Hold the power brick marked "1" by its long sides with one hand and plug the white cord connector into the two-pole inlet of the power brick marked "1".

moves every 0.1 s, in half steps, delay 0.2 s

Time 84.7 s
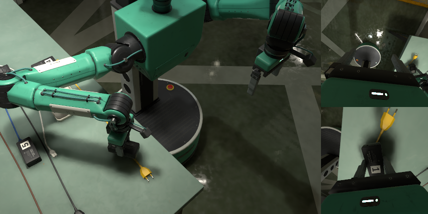C552 R477735390499600500475500403049e387692412 L583680413500600501426500433110e613664492

R539500521502490499500e529432492
R548508524500488500500e538414494
R551516527499486498500e545424489
R539524521499490498500e536452488
R520526510e522482489
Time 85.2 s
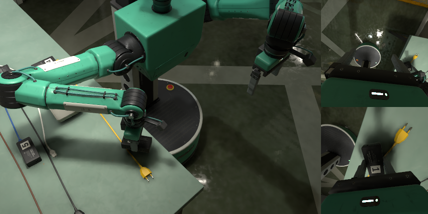C552 R487737395499600500484500401049e396678408 L583680413500600501426500433110e613664492

R508522506499498498500
R504514505
R503506503500498500500
hold
hold
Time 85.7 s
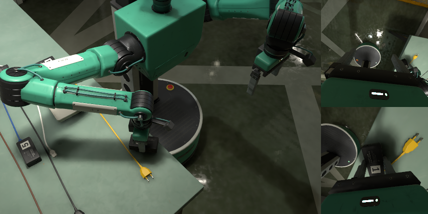C552 R491742397500600500486500401049e399675406 L583680413500600501426500433110e613664492

hold
R499502503500500500517 L494502500497506499500
R499500503 L486508496495516497500e496492501
L475514494494526496500e492480507
R499494503 L466518492491534492495e489472510
R499482503 L456524487487544494500e487472513
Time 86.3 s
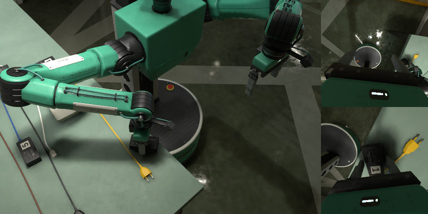C552 R491743396500600501487501401066e399676406 L581681412501600499421500439110e613662493

R496466501 L450530483485550494500e492488503
R485448501500504500500 L448532482484554495500e499510492
R473442501500508500497 L448532482484550497496e504520486
R473462501500508500500 L463520489489534497500
R479486501499506503500 L482508496494516500500
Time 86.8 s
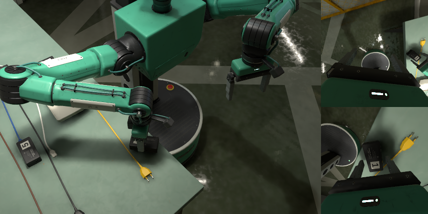C552 R488734396500600500485500401066e395677409 L568690407503599485402500479101e612661493

R485498501499504503500 L494504500496508501500
R485498501500504500500 L496502501498508501500
R484498501500504500500 L494502500498506501500
R484500501500504500500 L491502499497506499500
R484498501500504500500 L492502501497508499500
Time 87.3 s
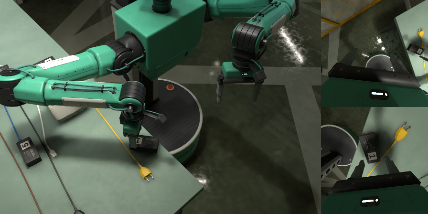C552 R483731396500600500479500402063e391684410 L564692406501598480400500494101e612662492

R484498501500504500500e492546494 L492502501498508501500
R484498501501504502500e496552489 L494504500498506501500
R484500501501504502500e500574481 L494504500496506501500
R482500502500506500500 L492502501496506501500
R484500501e520608470 L492502501497508499500
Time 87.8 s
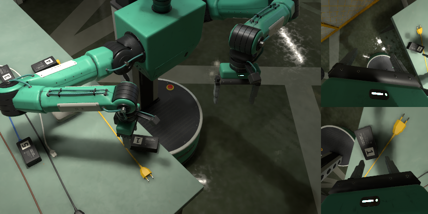C552 R479731395500600501476501403063e389699407 L562693405500598478400500500101e612664491

R487498500498502501500e519574481 L492502501497508499500
R486498503499504503500e504532499 L494502500498506501500
R484498503499504503496e492508509 L494502502498506501497e499504496
R484500501500504500500e487500513 L492502501498508501500e496502495
R485500501500504500500e487498513 L494502500498508501500e499506496
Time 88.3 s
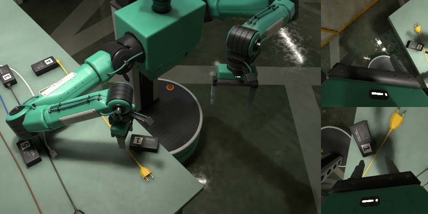C552 R475731395500600500472500404063e392717404 L560694404498597476400500507101e613665491

R485498501500504500500e489498512 L494502500498506501500
R488498502e487496513 L494504500496506501500
R488498502500504500500e487494513 L492502501496506499500
R486498503e487498513 L494502500497506499500
R485498501500504500500e487498513 L492502501498506501500
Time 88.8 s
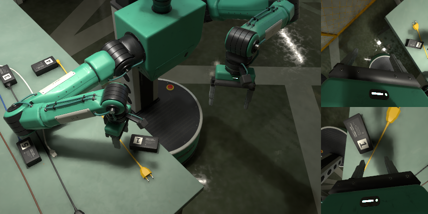C552 R471732395500600500469500405059e388716407 L558696403496596474401499513098e613665491

R485498501e487498513 L494502500498506501500
R485498501500504500500e491502511 L494502502498508501500
R485500501e491502511 L492502501498508501500
R485498501498504501500e491498511 L492502501498506501500
R486498503498504501500e488496515 L494502500498506501500
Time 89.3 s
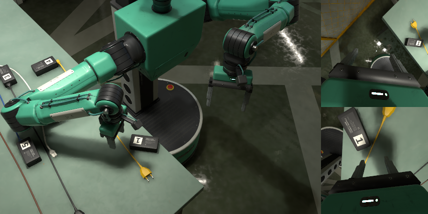C552 R467732394500600501466501406059e385717411 L556697403494596473402500520098e613667490

R486498503500504500500e488496515 L494502500498506501500
R485498501500504500500 L494502500496506501500
R485500501500504500500 L492504501496506501500
R485498501500504500500 L494502500498508501500
R477500499500506500497e484498522 L487506500498512501500
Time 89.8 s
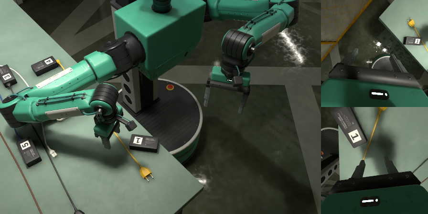C552 R463732394500600500462500407059e382717415 L554698402492595471403500525098e614668489

R468500498500508500500e475498533 L468516494492528503500
R477500501500506500500e484502522 L454522488487540504500
L468516492491528503500
hold
hold
